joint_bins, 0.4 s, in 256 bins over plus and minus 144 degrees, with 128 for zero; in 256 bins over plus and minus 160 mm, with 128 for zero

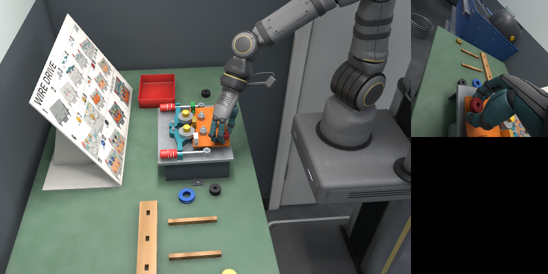R joints -26 -5 -28 131 43 39 -83, 398 71 924, -2 -1 -100, 65 76 -2, 26, tips 13 20 104, 20 58 105, 5 60 105. Torso joints 485. Base. Camera 507 832 1583, -6 -75 -66, -100 8 0

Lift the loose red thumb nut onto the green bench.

154 124 163 132 94 120 192 93 128 128 128 128 130 128 128 128 128 128 128 128 128
